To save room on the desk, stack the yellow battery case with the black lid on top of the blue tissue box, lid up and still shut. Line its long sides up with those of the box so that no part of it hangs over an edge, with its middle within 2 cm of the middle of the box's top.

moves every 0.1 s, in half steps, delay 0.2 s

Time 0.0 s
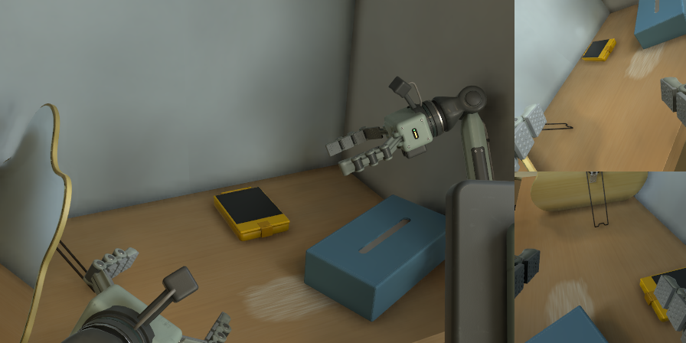C528 R535614475408538488496521598116e601657430 L477610383522533592583543465116e444666296

hold
R498494500 L501500510498498500500
R494486498 L504498524496496498500
R492474497 L509494541496494494500
R488462497 L515494561493492492500
R486454499 L515496569491490493500
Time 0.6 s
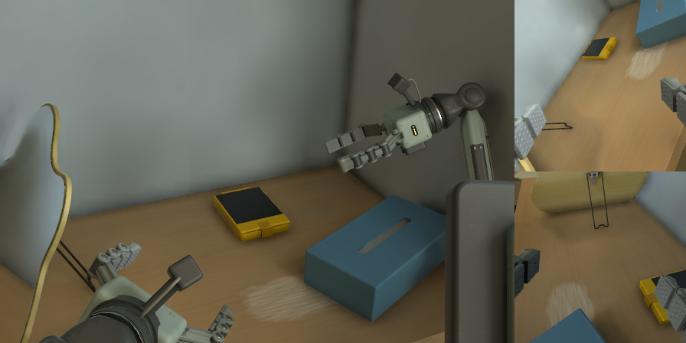C528 R534612475408538488496521598116e601656430 L478610387520535591584542465116e443663295

R488456499 L511498561494490494500e482410495
R490458501 L508498552496490494500e485468543
R490460501 L510500551495492492500e490502583
R488454501 L513502561493492492500e494508601
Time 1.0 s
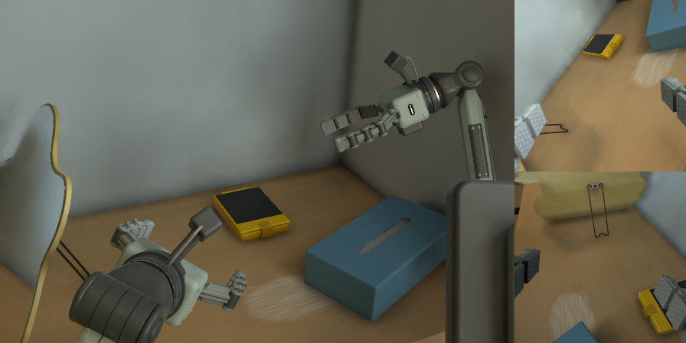C528 R531602474408538488496521598116e599648432 L481610401515541590588536469116e437643291

R486436503 L516504581491488493500e502504624
R486424505 L520508597489484491500e513498637
R488420505 L524512602489482491500e520482623
R490426505 L524514598491482491500
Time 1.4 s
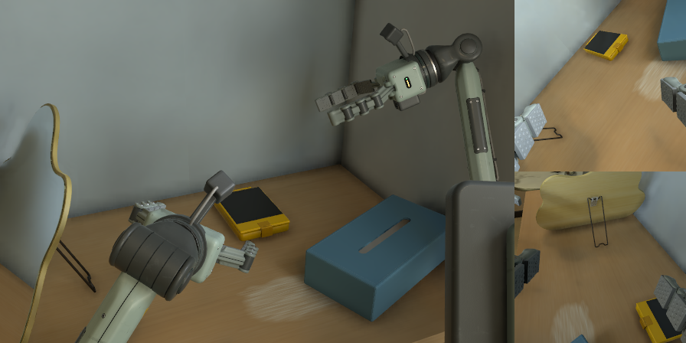C528 R528590475408538488496521598116e597637433 L484610416510546588593528475116e436643314

R492436507 L520518599491482491500
R494452506 L520522601491480491500
R496468504 L520524601491480491500
R498482502 L520528599491480491500
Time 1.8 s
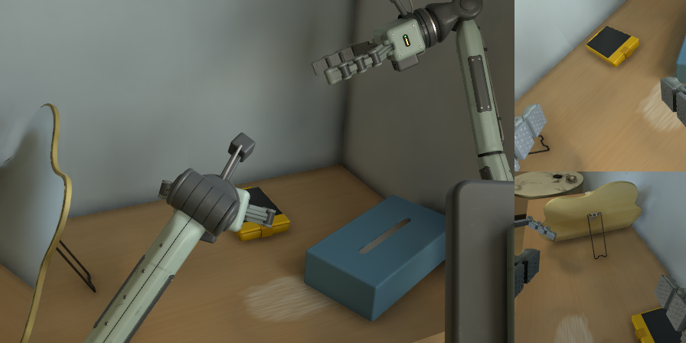C528 R526575476409539488496521598116e596619432 L489614439502553585597520485116e442640340

L520530599491480491500
L520534597491480491500
L517536595493480492500
R500498500 L517542595493480492500
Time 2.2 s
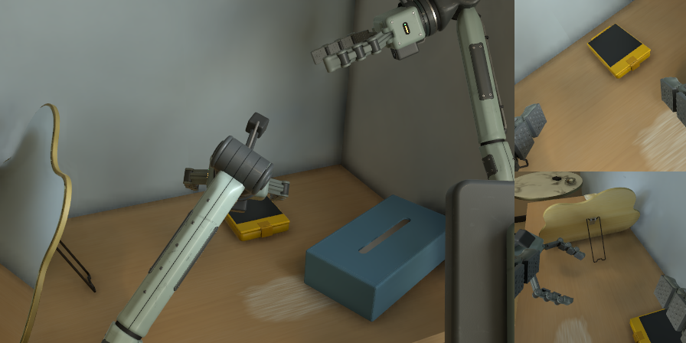C528 R526572477408538488496521598116e596614432 L493620461494559580599512499116e453638359

L519544593495480492500
L519548591495480492500
L517552589495480492500
L515556587495478492500
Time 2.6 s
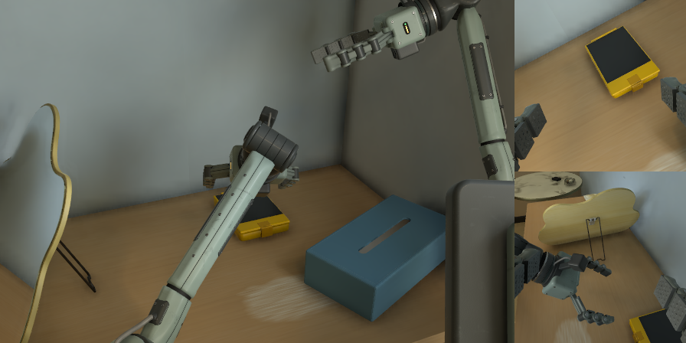C528 R526572477408538488496521598116e596614432 L498629481485565575599507514116e466636373

L515562583495478492500
L516566577495480492500
L513564565498482494500
L510554549498486496500
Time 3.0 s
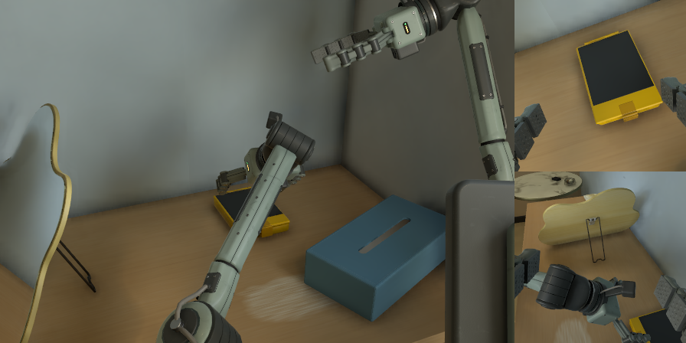C528 R526572477408538489496521598116e596614432 L502644502477570567595502531116e488633387

L505540534500490498500
L502524520500494498500
L499512508
L500504502
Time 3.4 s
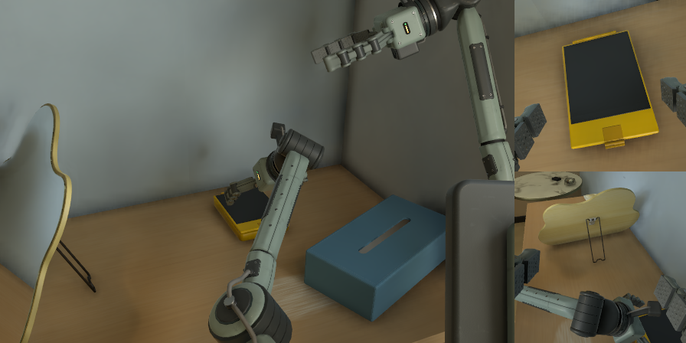C528 R526572477408538489496521598116e596614432 L503652510473572564592501539116e499631391

L498502500502500500500
hold
hold
hold
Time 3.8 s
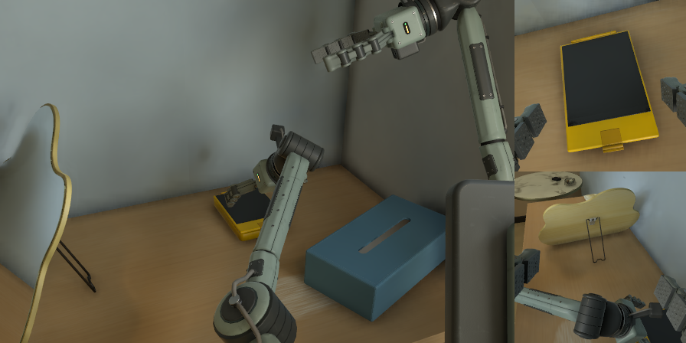C528 R526572477408538488496521598116e596614432 L503653510473572564592500539116e500631391

L500512502
L500524504e496498500
L498538506e496502500
L496542506
L499546508
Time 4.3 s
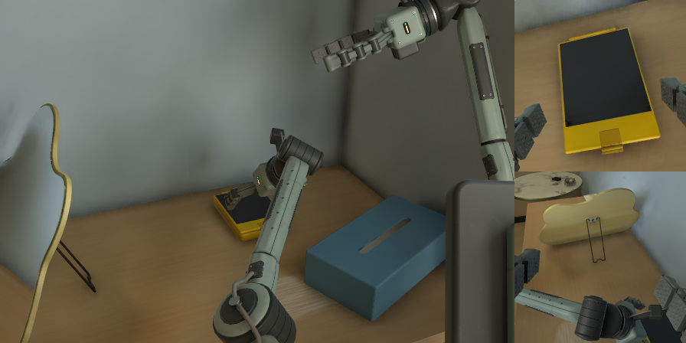C528 R526572477408538488496521598116e596614432 L503656511473572564592500539116e500631391

L499546508
L498538506
L498528502
L498514502
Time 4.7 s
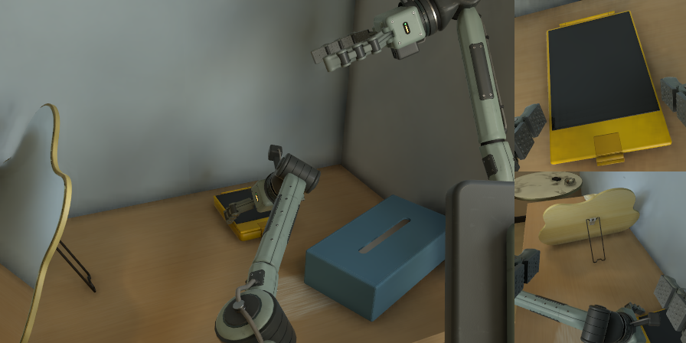C528 R526572477408538488496521598116e596614432 L503665513473572564592500539116e501635391

hold
hold
hold
L500500500500500500460
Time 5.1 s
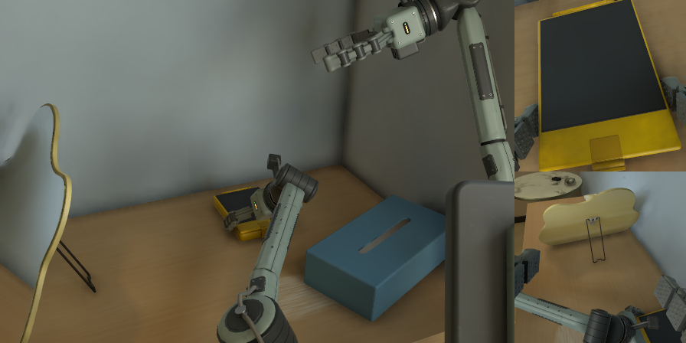C528 R526572477408538488496521598116e596614432 L502669513473572564592500539116e501636391

L500500500500500500460
L500500500500500500460
L500500500500500500460
L500500500500500500490
L500500500500500500490
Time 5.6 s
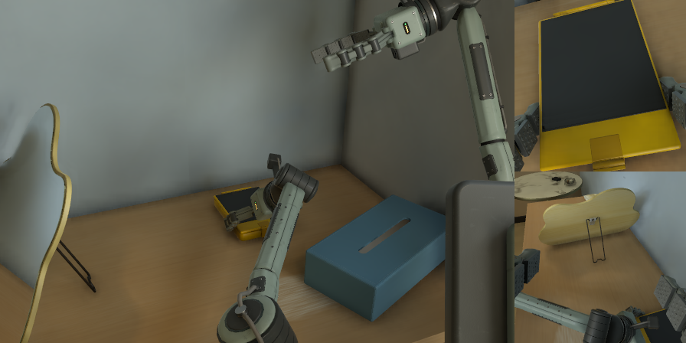C528 R526572477408538488496521598116e596614432 L503669513473572564592500539112e501636391

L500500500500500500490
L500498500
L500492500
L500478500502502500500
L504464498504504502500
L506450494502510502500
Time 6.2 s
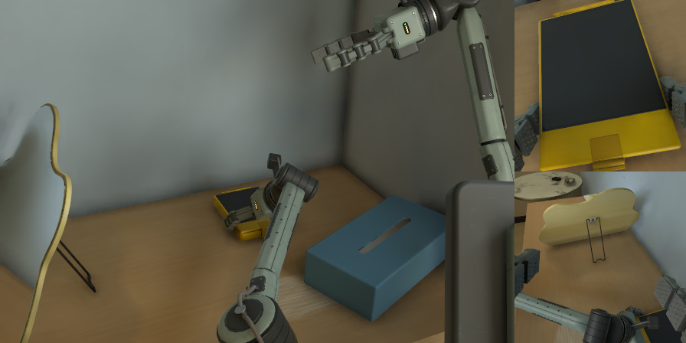C528 R526572477408538488496521598116e596614432 L502669513473572564592500539111e501636391

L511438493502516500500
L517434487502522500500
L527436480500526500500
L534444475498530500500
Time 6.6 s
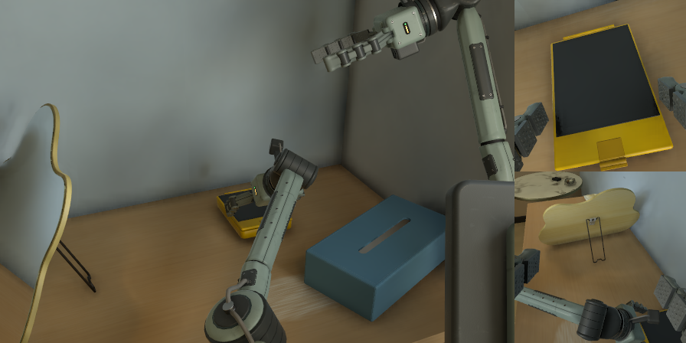C528 R526572477408538488496521598116e596614432 L504658512477570567595500532113e497633390

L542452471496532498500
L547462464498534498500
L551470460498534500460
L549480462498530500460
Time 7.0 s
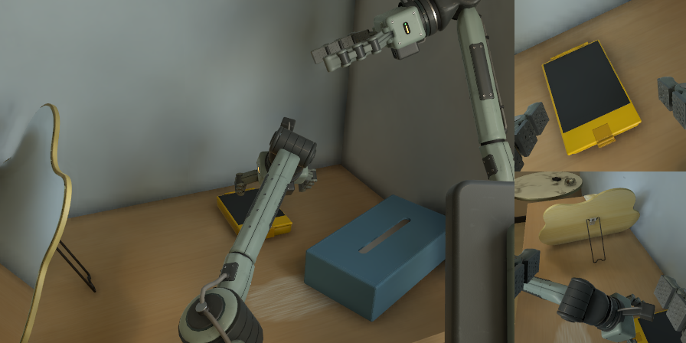C528 R526572477408538488496521598116e596614432 L511645507492571570599500511110e489630388

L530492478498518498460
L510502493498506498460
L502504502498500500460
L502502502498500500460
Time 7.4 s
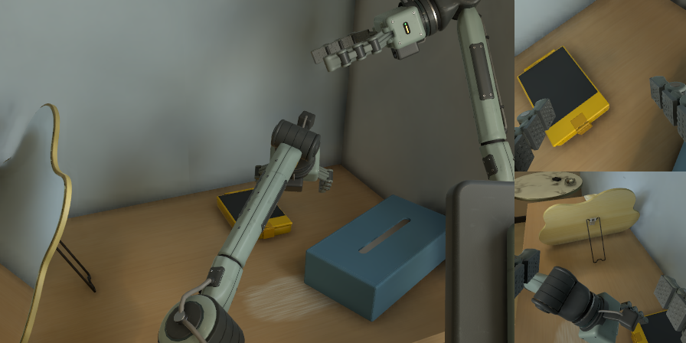C528 R526572477408538488496521598116e596614432 L520640499507571570600500490093e484631385

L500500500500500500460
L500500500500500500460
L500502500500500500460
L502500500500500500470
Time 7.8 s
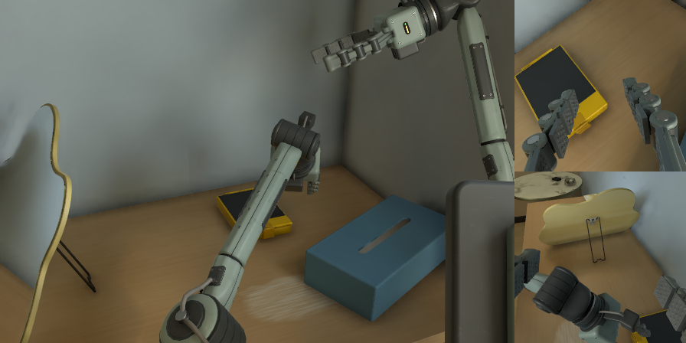C528 R526572477408538488496521598116e596614432 L520641499507571570600500490045e484631385

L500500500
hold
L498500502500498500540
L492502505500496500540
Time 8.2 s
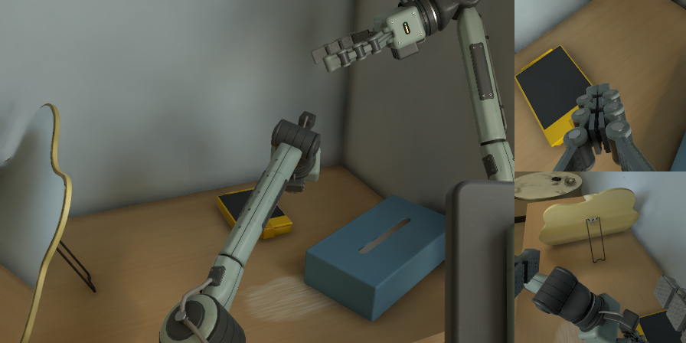C528 R526572477408538488496521598116e596614432 L521641499507571570600500490000e484631385

L485506509500490500540
L477510516500482500540
L470514522500478500540
L462520527500472500540
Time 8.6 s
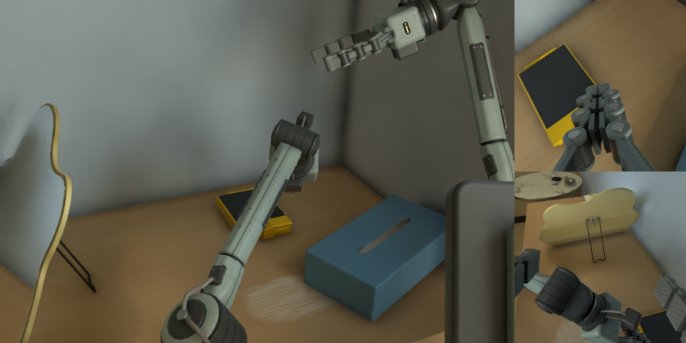C528 R526572477408538488496521598116e596614432 L519641500504571570600500494002e485631386

L462526527500468500540
L464530525500468500540
L466530523500470500540
L471528518500474500540
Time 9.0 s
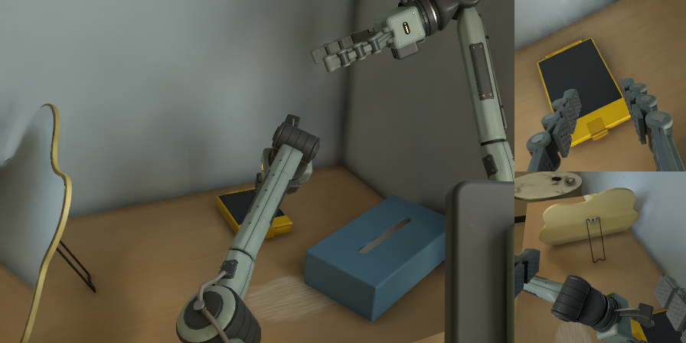C528 R526572477408538488496521598116e596614432 L511646506490572569599500515054e490629388

L479522514500480500534
L487516509500488500500
L492510505500492502500
hold
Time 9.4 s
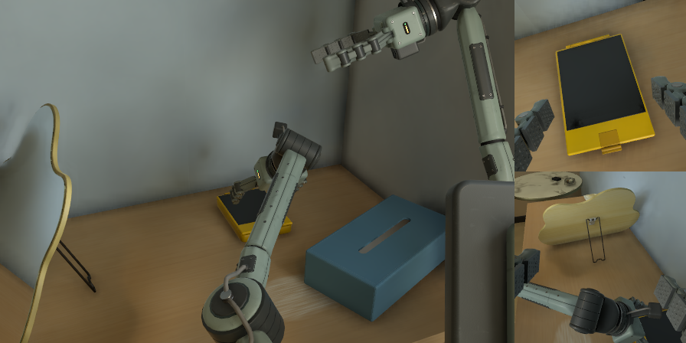C528 R526572477408538488496521598116e596614432 L505652510477572565594500533110e497628391

hold
hold
hold
L500512502
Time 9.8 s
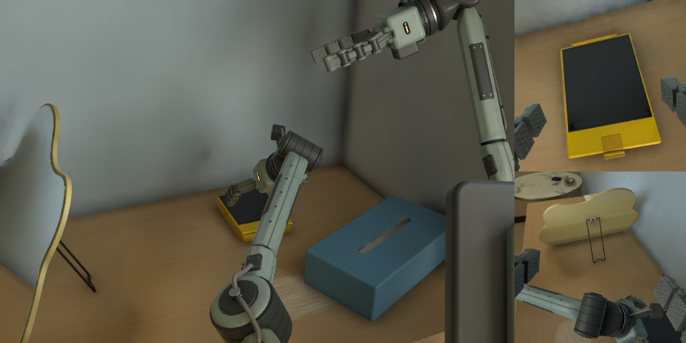C528 R526572477408538488496521598116e596614432 L504653511474572564593501537116e499628391

L498524506
L499538508
L499544508
L497548508
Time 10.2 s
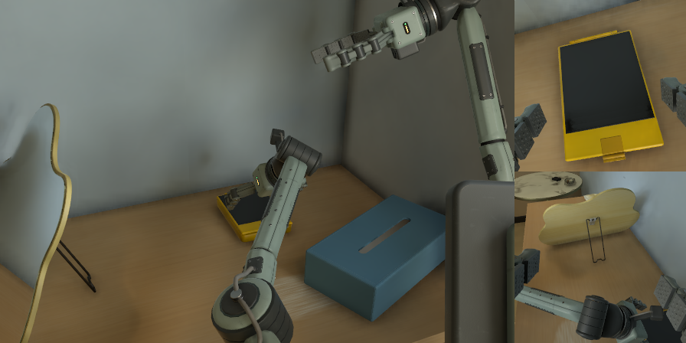C528 R526572477408538488496521598116e596614432 L504656512474572564593501537116e500629391

L497546508
L498538506
L496526504
L498514502
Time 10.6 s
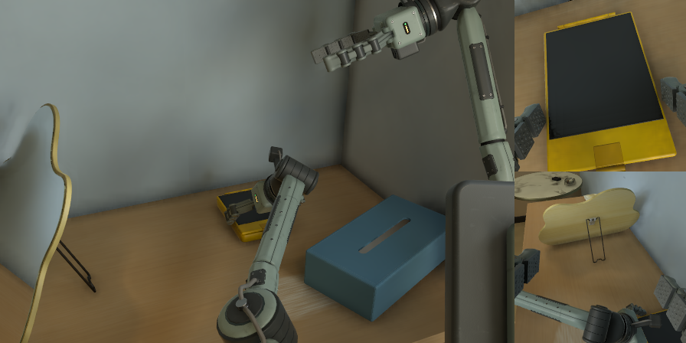C528 R526572477408538488496521598116e596614432 L503667513474572564593501537116e501634391

hold
hold
hold
L500500500500500498460
L500500500500500498460
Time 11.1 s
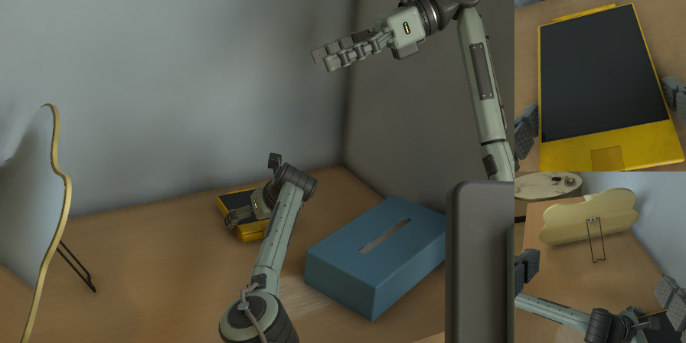C528 R526572477408538488496521598116e596614432 L503669514474572564593501537116e502635392

L500500500500500500460
hold
L500500500500500500460
L500500500500500500490
